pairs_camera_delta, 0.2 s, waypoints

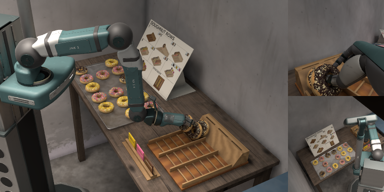R 195 118 1615, 66 27 70, 72 3 -69, 13, tips 15 28 124, 15 65 126, 7 45 64. Base. Camera 1903, 1 -82 -57

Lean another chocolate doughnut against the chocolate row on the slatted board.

position x=+12 y=+16 z=-10 rotation rx=+1.0 ry=+2.5 rz=-0.1 grip=-13 thumb thumb_x=+1 thumb_y=+6 thumb_z=-2 index index_x=+1 index_y=-6 index_z=-1 middle middle_x=+0 middle_y=+0 middle_z=+0 | base forward=+0 left=+0 turn_left=+0.0
